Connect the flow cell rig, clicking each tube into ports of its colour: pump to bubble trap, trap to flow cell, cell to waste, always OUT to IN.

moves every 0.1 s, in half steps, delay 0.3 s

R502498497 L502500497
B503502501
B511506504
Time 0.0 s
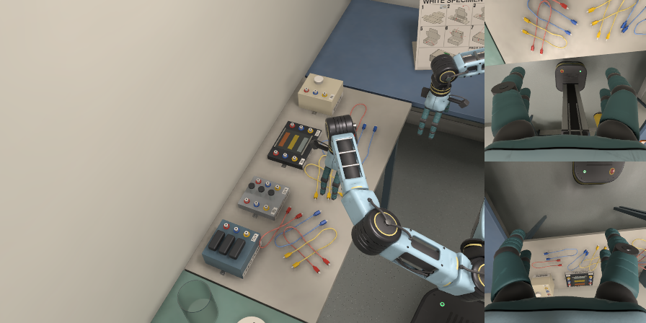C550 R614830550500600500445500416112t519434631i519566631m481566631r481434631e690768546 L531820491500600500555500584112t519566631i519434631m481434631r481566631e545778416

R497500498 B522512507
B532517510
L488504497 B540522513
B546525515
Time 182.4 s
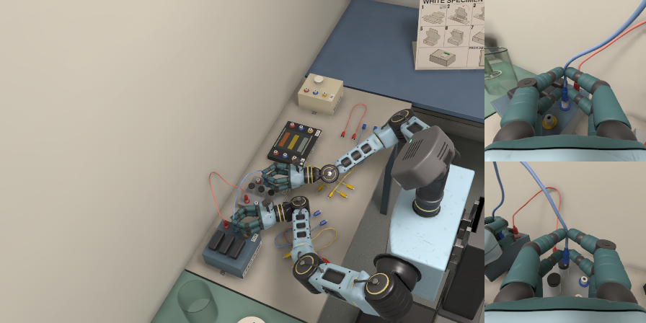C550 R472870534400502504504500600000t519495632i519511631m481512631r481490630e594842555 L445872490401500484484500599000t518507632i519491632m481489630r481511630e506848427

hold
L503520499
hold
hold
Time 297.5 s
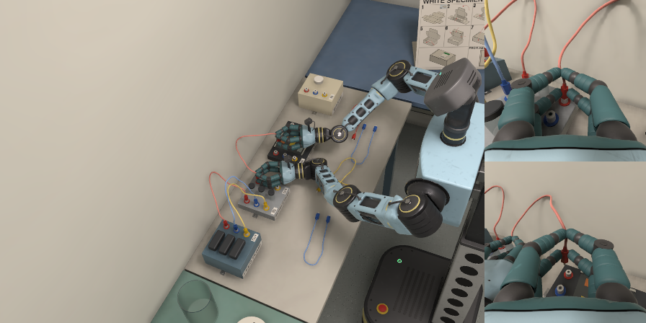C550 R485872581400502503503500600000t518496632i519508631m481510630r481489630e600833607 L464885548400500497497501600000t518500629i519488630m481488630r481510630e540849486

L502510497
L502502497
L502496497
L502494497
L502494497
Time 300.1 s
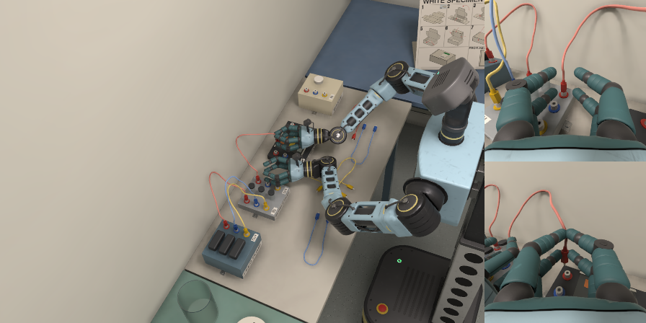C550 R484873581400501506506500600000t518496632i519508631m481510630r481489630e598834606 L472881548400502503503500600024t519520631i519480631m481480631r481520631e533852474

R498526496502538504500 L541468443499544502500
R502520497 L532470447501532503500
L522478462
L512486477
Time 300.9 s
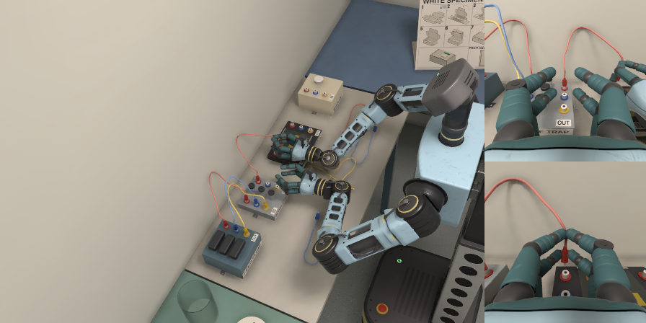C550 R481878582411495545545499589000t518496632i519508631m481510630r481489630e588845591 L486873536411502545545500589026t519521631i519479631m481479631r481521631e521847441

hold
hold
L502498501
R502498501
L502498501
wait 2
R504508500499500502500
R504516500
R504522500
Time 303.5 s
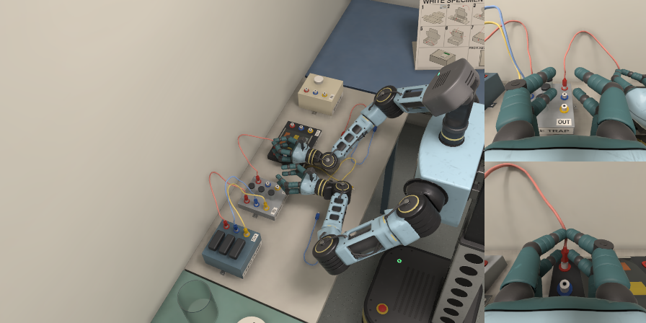C550 R481884582411500546546500589000t518496632i519508631m481510630r481489630e588846590 L486873536411502545545500589026t519521631i519479631m481479631r481521631e521847441

hold
hold
hold
R503510499
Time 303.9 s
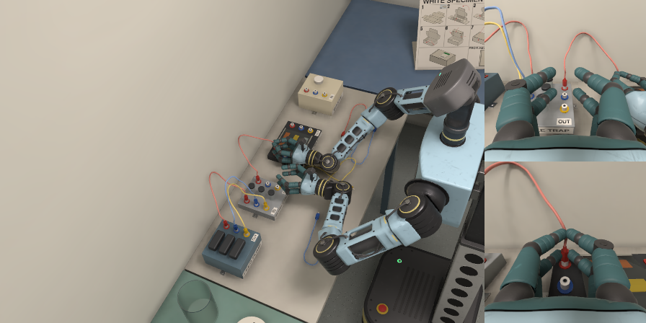C550 R481886582411500546546500589000t518496632i519508631m481510630r481489630e587847588 L486872536411502545545500589026t519521631i519479631m481479631r481521631e521847441

R503500499
R503496499
R503492499
hold
hold
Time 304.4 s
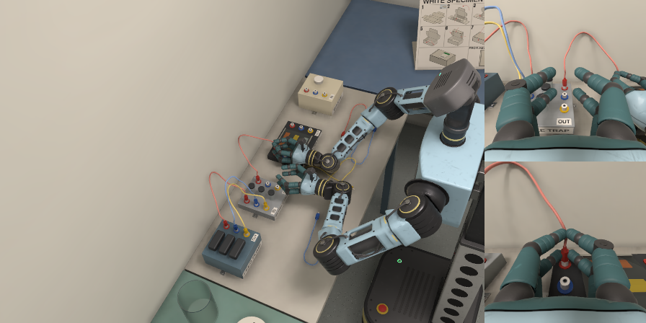C550 R481886582411500546546500589000t518496632i519508631m481510630r481489630e587847589 L486872536411502545545500589026t519521631i519479631m481479631r481521631e521847441

hold
hold
hold
R504498498
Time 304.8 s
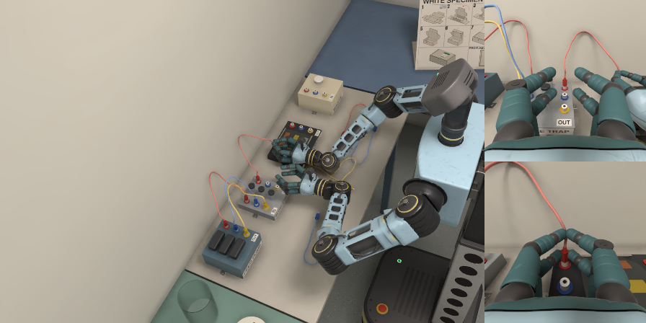C550 R481885582411502546546500589000t518496632i519508631m481510630r481489630e588846590 L486873536411502545545500589026t519521631i519479631m481479631r481521631e521847440

hold
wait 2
Rt500531477i500458464m500459467r500541468
Rt500518487i500471480m500471482r500529482
Rt500498497i500495495m500494496r500507496
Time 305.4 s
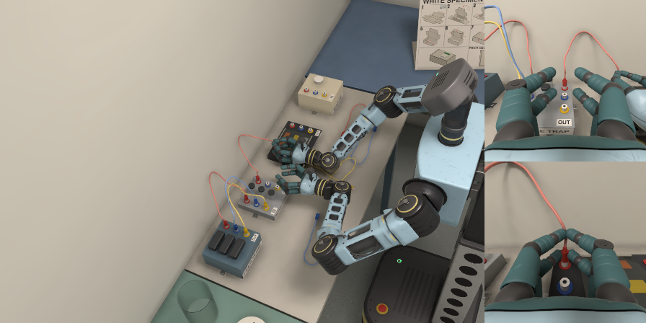C550 R481885582411502546546500589000t518496632i519508631m481510630r481489630e588846590 L486873536411502545545500589026t519521631i519479631m481479631r481521631e521847440

Rt500488500i500508500m500506501r500495501
Rt501488501i500510501m500507501r500495501
R503498499t501488501i500511501m500506500r500495500
Rt500496500i500505501m500503500r500497500
Rt500501500i500501500r500499500
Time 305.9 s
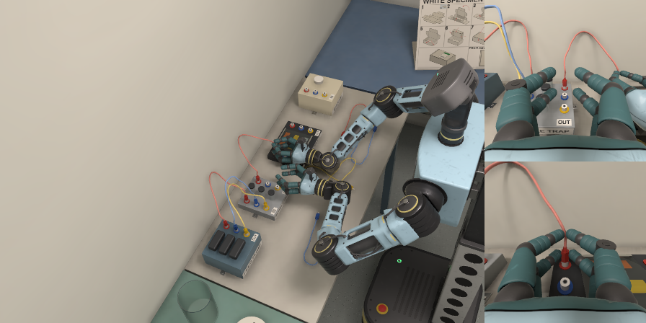C550 R481885582411502546546500589006t518489630i519511630m481513631r481486631e588846590 L486873536411502545545500589026t519521631i519479631m481479631r481521631e521847440

R509496496t500502500 L502498497500502500500
R533486485 L505498484498506496500
R556478476493494503500 L507496471495514490500
R575474475476482511500 L510496462493524481500
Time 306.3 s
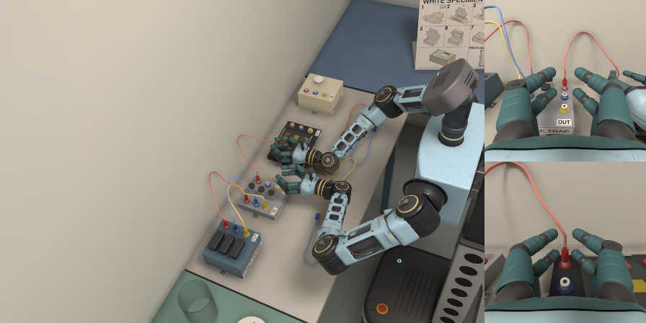C550 R481885582411502546546500589019t519483631i519518631m481517631r481483631e588846590 L486873536411502545545500589026t519521631i519479631m481479631r481521631e521847440

R582474479458470518500 L511494460490532475500
R581476485444462521500 L513498465492532469500
R573480490435462520500 L514498471495528466500
R564484493429464514500 L515500476498522466500
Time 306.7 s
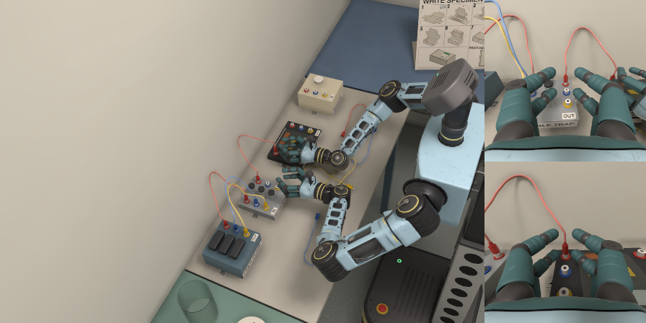C550 R490882578409503540540508591018t519483631i519517631m481517631r481483631e593845596 L487873532416510553553499585026t519521631i519479631m481479631r481521631e520844434

R556486493425470509500 L514500478502516463500
R551488495423474505500 L515500481505512463500
R548490495422480503500t500496500i500503500m500504500r500496500 L513500480506506461500
R545494496423484498500e554480523 L512500481508502462500
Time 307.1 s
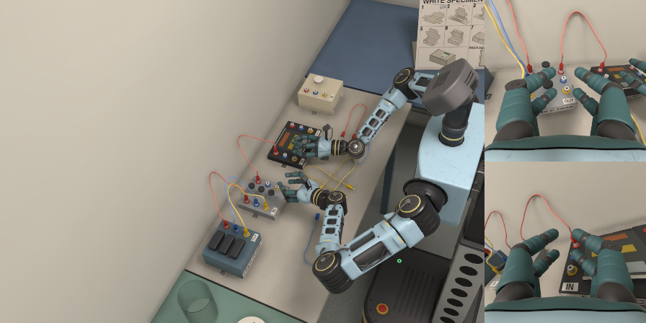C550 R502879576402504519519546587018t519483631i519517631m481517631r481483631e607842607 L489873527429527565565490576026t519521631i519479631m481479631r481521631e520835420

R544496495422490495500i500503500m500503500r500497500e548482518 L511502483509496463500
R540498493422494493500e541486514 L510504485509492463500
R537498490420498492500 L510504485509488463500
R535500489421502490500 L510502488511486464500
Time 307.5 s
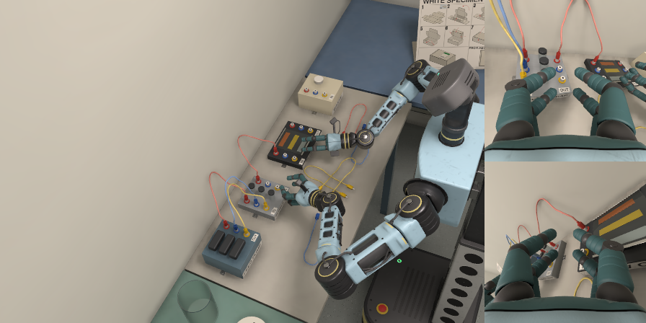C550 R509878575401509505510580559024t519480631i519520631m481520631r481480631e619839612 L492873524438539568563473573026t519521631i519479631m481479631r481521631e521830414

R535502487422506488500 L510504488510484466500
R533502485422510488500 L510504488510482466500
R531504484422512488500 L510504488509480468500
R531504482423514487500 L510504488509478468500
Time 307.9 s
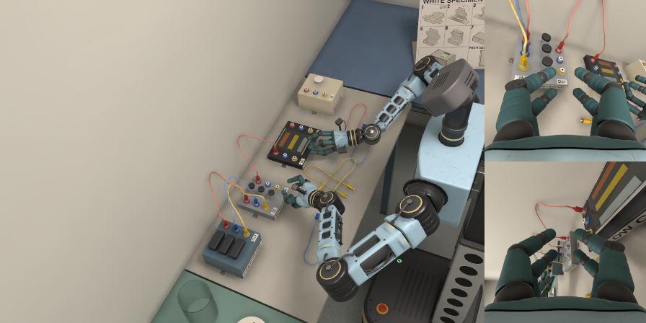C550 R515878574401514499513596523026t519479631i519521631m481521631r481479631e626837614 L493874522443547567552458574026t519521631i519479631m481479631r481521631e522828411

R529504481423516487500 L510506488508478469500
R530504479423518487500 L510504488508478469500
R528504478424518485500 L510504488505476470500
R527504477426520486500 L509504489504476472500
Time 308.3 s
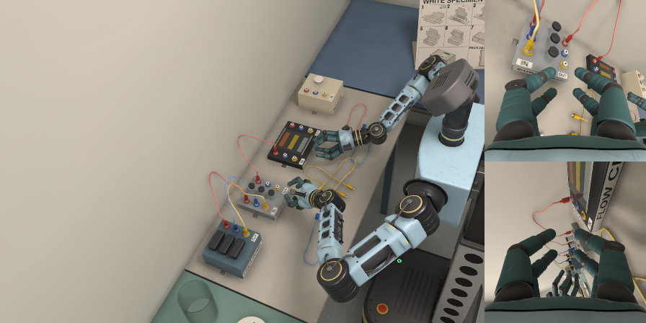C550 R520879571402520498520595477026t519479631i519521631m481521631r481479631e630837614 L494875520445554564534445576026t519521631i519479631m481479631r481521631e523828411

R526502474427522484500e506502499 L509504489504474472500
R526502474427524484500 L509502489503474473500
R524500473428526483500 L511502490502474475500
R524500473426528482500 L511502490502474475500
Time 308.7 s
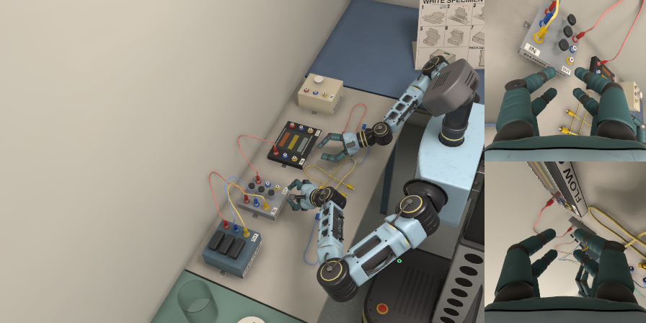C550 R525880568404528497523573436026t519479631i519521631m481521631r481479631e634838614 L496877518447562558513438577026t519521631i519479631m481479631r481521631e522828411

R524498470426528482500 L511502490501474477500
R524496470429530481500 L511504490499474476500
R522496469432532480500 L513504491498474477500
R522494469432532480500 L511502490498472477500
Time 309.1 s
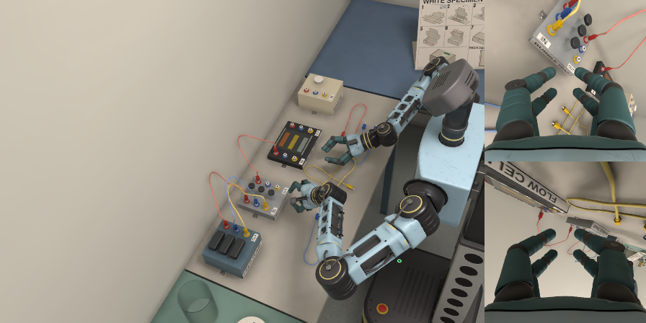C550 R530880563407537498515531406026t519479631i519521631m481521631r481479631e635839614 L498877516449570551489436576026t519521631i519479631m481479631r481521631e522828412

R520494468431534478500 L513502491495472478500
R519492470431534478500 L513502491495472478500
R518492469434536477500 L513502491495472478500
R518490469435536475500 L514502490494472480500
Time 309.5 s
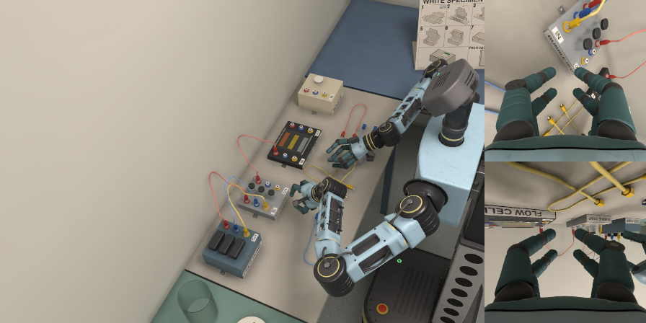C550 R533880558411546498500495400026t519479631i519521631m481521631r481479631e635841613 L499878515451576543471439574026t519521631i519479631m481479631r481521631e520828415

R518488469437538472500e478514490 L514502490491472480500
R518488469438540470500e475514491 L515502491490470479500
R515488469439540469500 L514502492489470481500
R515488469441542467500 L514500492489470481500
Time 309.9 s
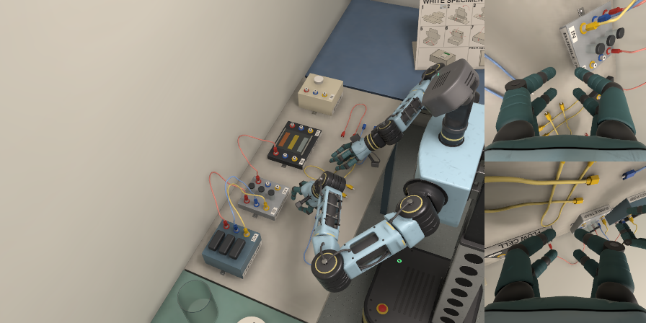C550 R536879553418558495473455415026t519479631i519521631m481521631r481479631e634844611 L501879513456584532449447568026t519521631i519479631m481479631r481521631e519829418

R512486470444542465500 L515500491487470483500
R512486470446542461500 L515500491486470481500
R510488469449542458500 L515502491486470481500
R510490469454542454500 L515502491483472482500
